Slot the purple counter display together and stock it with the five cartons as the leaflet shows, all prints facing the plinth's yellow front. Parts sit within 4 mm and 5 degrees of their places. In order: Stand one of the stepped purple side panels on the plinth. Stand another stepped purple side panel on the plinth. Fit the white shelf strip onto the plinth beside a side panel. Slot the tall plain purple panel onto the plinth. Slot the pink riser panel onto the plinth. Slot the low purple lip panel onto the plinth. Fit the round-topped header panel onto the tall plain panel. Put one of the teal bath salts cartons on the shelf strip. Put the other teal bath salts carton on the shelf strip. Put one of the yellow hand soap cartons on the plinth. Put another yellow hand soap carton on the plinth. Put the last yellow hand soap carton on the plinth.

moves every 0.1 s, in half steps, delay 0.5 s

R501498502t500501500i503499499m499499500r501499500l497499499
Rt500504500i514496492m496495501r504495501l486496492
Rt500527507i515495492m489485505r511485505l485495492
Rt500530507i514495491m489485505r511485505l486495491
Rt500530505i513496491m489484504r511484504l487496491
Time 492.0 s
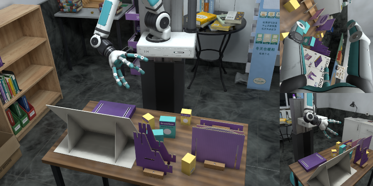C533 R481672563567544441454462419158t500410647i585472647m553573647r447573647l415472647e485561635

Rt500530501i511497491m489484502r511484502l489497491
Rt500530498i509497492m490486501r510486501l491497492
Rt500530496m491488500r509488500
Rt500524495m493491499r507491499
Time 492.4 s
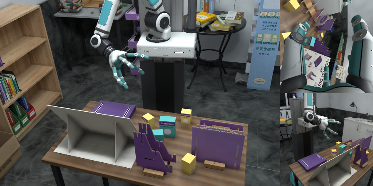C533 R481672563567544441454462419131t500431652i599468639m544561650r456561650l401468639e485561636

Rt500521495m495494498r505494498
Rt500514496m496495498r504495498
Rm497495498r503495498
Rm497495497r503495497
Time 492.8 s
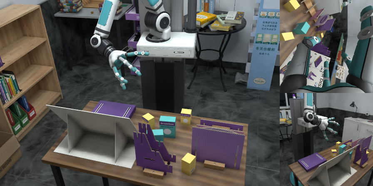C533 R481672563567544441454462419079t500468652i610464630m533545652r467545652l390464630e485561636

Rm497496497r503496497
Rm497496497r503496497
hold
R500498503
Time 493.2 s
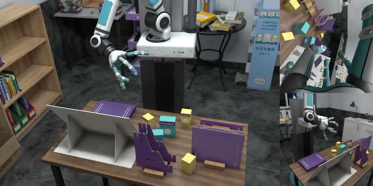C533 R481672563567544441454462419053t500489647i610464630m527537650r473537650l390464630e485561636

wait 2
R503498500500500503500
R505496489502498513500
R510496476504496527500
R516496460509494545500
R522496448513492557500
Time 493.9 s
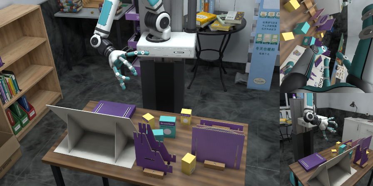C533 R481672563567544441454462419043t500490647i610464630m523532646r477532646l390464630e485561636

R526494443515490563500
R523496442515490563500
R521498446512490560500
R519500450512488555500
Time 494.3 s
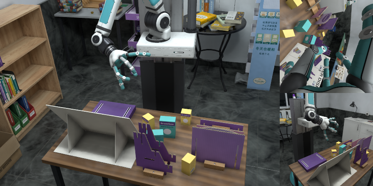C533 R482672561564552443459459418043t500490647i610464630m523532646r477532646l390464630e490559637

R517502459510488549500
R515504463507488541500
R513506469505488535500
R512508475504490534500
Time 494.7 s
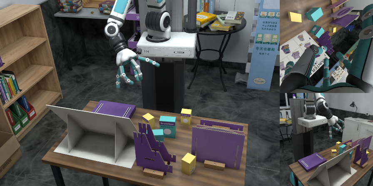C533 R486673547534582455488456411043t500490647i610464630m523532646r477532646l390464630e506555642

R511508478505490531500
R510508479505490531500
R510510479503490529500
R510510479503490529500
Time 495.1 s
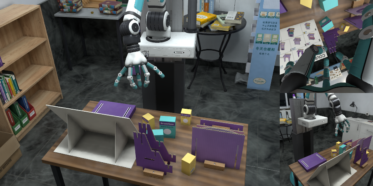C533 R490674538507592462511462408043t500490647i610464630m523532646r477532646l390464630e510555639

R512514479503492529500
R512516479502492530500
R514516478501492533500
R514518475500494534500
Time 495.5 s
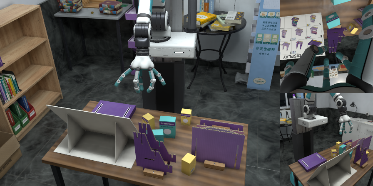C533 R491676533488593466526469408043t500490647i610464630m523532646r477532646l390464630e512556634

R516522474497494538500
R515526473495494542500
R512538472494492551500
R511550470493494556500
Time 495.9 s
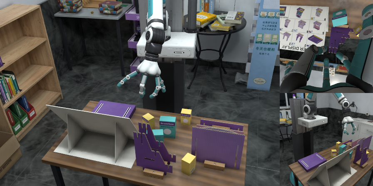C533 R494680528470589466538479410043t500490647i610464630m523532646r477532646l390464630e515559626

R520556462488502550500
R526558453485510542500
R537552448482522527500
R557540438473536504500
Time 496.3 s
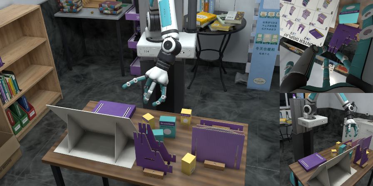C533 R497685521447576463547490412043t500490647i610464630m523532646r477532646l390464630e522566613

R571532438466544482500
R570534446466546472500
R544538465473536472500
R504540488485518481500
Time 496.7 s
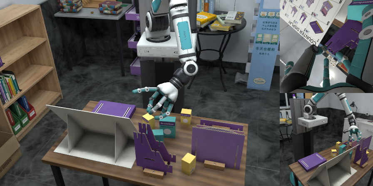C533 R500695513426554460547499412043t500490647i610464630m523532646r477532646l390464630e531579597

R481530504494506492500
R483514507
hold
hold
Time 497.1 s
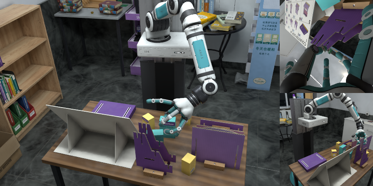C533 R514703501419552473517477404043t500490647i610464630m523532646r477532646l390464630e541598585

hold
hold
hold
R497496502
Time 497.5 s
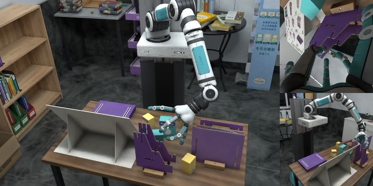C533 R513710499421557477506470405043t500490647i610464630m523532646r477532646l390464630e540603583

hold
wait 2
R475518510
R455536516499502498500
R453540516
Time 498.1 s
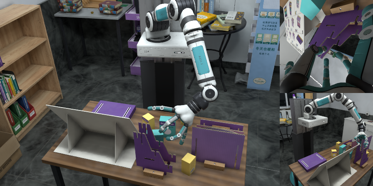C533 R513710499421557477506470405043t500490647i610464630m523532646r477532646l390464630e540602583

R465530512
R469526515
R470522513
R475518510
R481512508
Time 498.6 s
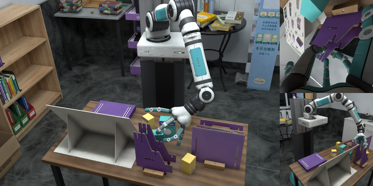C533 R507715501421557477505470405043t500490647i610464630m523532646r477532646l390464630e537604581

R492506506
hold
R500498503
hold
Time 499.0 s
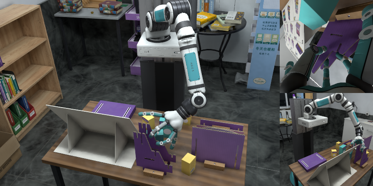C533 R501721503421557477505470405043t500490647i610464630m523532646r477532646l390464630e535606580

Rt500511494m494492500r506492500
Rt500526480m495494502r505494502
Rm495494502r505494502
Rm495493500r505493500
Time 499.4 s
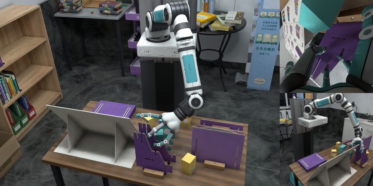C533 R500722504421557477505470405043t500490647i610464630m523532646r477532646l390464630e534606579

Rt500505495m494491499r506491499
Rt500502499m493490498r506491499
Rt500502500m494490498r506490498
Rt500502501m493489496r506488497
Rt500503501r506489496
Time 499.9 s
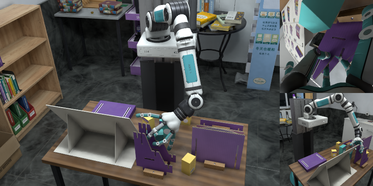C533 R499722504421557477505470405035t500513629i610464630m518526648r482526648l390464630e534606579

hold
Rt500503499
hold
hold
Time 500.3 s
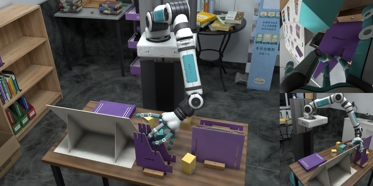C533 R500722504421557477506470405030t500514630i610464630m516522649r484523650l390464630e534606579

R496480501
R497458502
R501436504497502500500
R508424509492506496500
R522408524483520485500
R530398543474534477500
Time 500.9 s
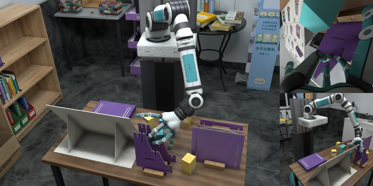C533 R500722504421558477505470405031t500514632i610464630m515523650r485524650l390464630e534605580

R524410559473546472500
R512430570478556472500
R495452574484562474500
R484468575490564475500
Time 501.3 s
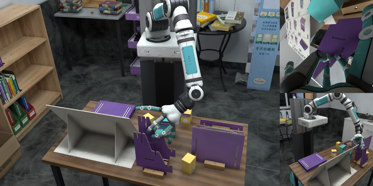C533 R501708505422559478501466406031t500514632i610464630m515523650r485523650l390464630e533593587

R475480576497564475500
R470486577503566476500
R469494575504566478500
R470500572504566478500
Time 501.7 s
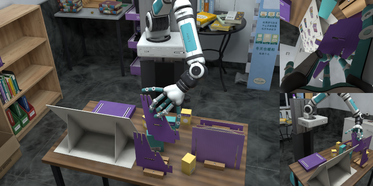C533 R506691518430571492462453420031t500514632i610464630m515523650r485523650l390464630e530578598

R469502568504566478500
R470504565505566479500
R469506561503566481500
R468508556502566482500
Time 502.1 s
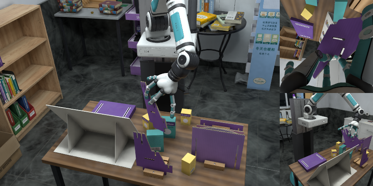C533 R502688532443580516428460444031t500514632i610464630m515523650r485523650l390464630e525574601

R466510553501566484500
R467510550502566486500
R468510549501566487500
R466510546501566487500
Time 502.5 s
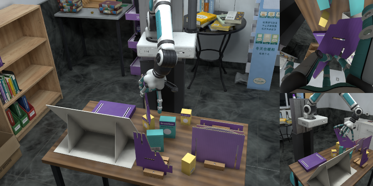C533 R496689549474587542403476490030t500514632i610464630m515523650r485523650l390464630e513572604

R465508544500566486500
R463508541501564484500
R463508538501564484500
R462510536501564484500
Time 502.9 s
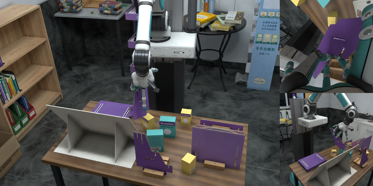C533 R491691560506588547408487537030t500514632i610464630m515523650r485523650l390464630e502570607

R462508533500566486500
R461508532499566484500
R461506532499564484500
R462508529500564483500
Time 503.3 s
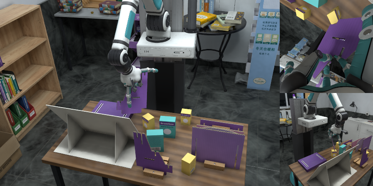C533 R484693568537585537436495576030t500514632i610464630m515523650r485523650l390464630e492570612

R463508528499564481500
R463510528499564481500
R463510528499562481500
R465510527498562480500
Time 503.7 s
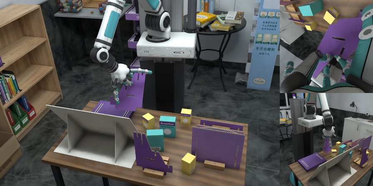C533 R478695573557580516473499596030t500514632i610464630m515523650r485523650l390464630e484569617

R468510527498562477500
R468512527500562476500
R468512527502560472500
R468512527503558469500
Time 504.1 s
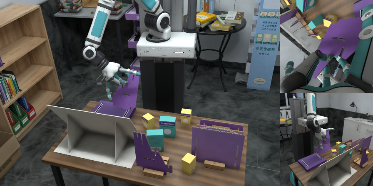C533 R469697579569570481527500596030t500514632i610464630m515523650r485523650l390464630e472571627

R469514526503556466500
R470516523503554462500
R472518522500552458500
R472524522499550457500
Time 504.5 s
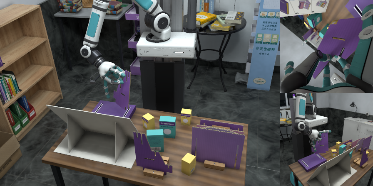C533 R461699583564558450566491574030t500514632i610464630m515523650r485523650l390464630e463574636

R470538521497544458500
R474552518497538461500
R484556511497524475500
R495548503499508491500
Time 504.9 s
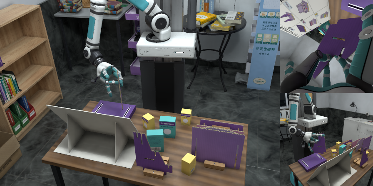C533 R454702588552543426585469542030t500514632i610464630m515523650r485523650l390464630e453581643

R503526500
R503508500500500500500
hold
hold
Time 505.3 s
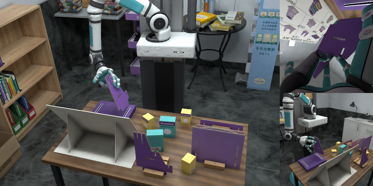C533 R447711591538528412581443517030t500514632i610464630m515523650r485523650l390464630e440595649

hold
hold
R504498499
R506500498
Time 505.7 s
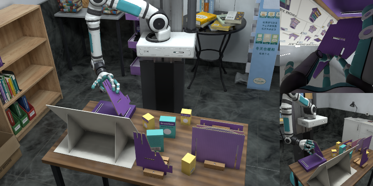C533 R447716591537527411580442516030t500514632i610464630m515523650r485523650l390464630e438599649

hold
hold
hold
R502496503504502502500
R503496505506504505500
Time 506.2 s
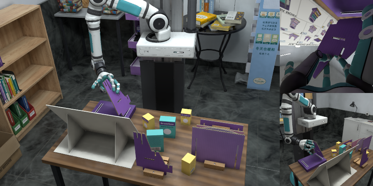C533 R447716591537527411580442516030t500514632i610464630m515523650r485523650l390464630e438599649

R502504503
R501514502
R494514502
R490506502502500503500
R506494498505500514500
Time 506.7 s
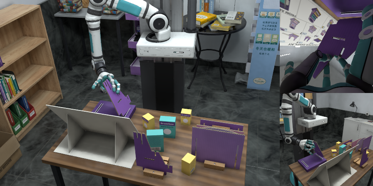C533 R448716591537528411580442515030t500514632i610464630m515523650r485523650l390464630e439598649

R527484493508500526500
R538482488510500532500
R541484486512500531500
R540490487511500529500
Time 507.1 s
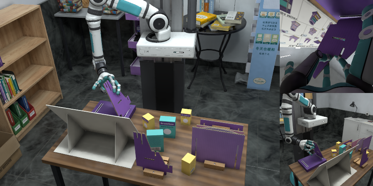C533 R447718592535530411581443513030t500514632i610464630m515523650r485523650l390464630e438599649

R536492489508500526500
R524496496506498515500
R509498499
R500500500500500500500
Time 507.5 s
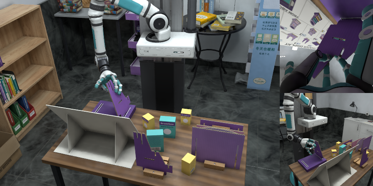C533 R452716590528541413591459510030t500514632i610464630m515524650r485523650l390464630e446588645

hold
R503500500
R507506493507500503500
R510516483512500504500
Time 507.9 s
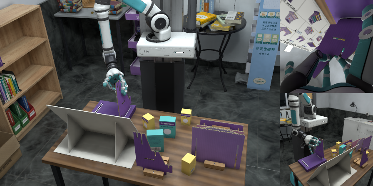C533 R457715588522550416596472508030t500514632i610464630m515524650r485523650l390464630e451583643

R508520480516500501500
R500524483513500498500
R499518491508500497500
R500512497
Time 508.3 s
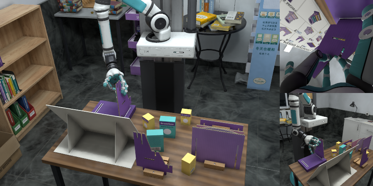C533 R457716588522550416596472508030t500514632i610464630m515524650r485523650l390464630e450583642

R501504502
hold
hold
Rt500492507m505507500r495507500l506502505
